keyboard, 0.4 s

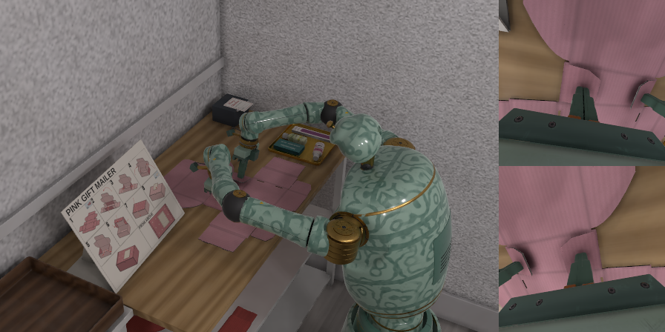R -21 1450 2026, -19 97 -13, 46 20 87, 0. L -96 1450 1888, 1 97 23, 49 -21 85, 0. Base. Camera 2276, 0 57 82, 100 -1 0

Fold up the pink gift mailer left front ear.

R> d58 r27 w27 i2 l2 L> d4 r26 s66 k3 e1 z5
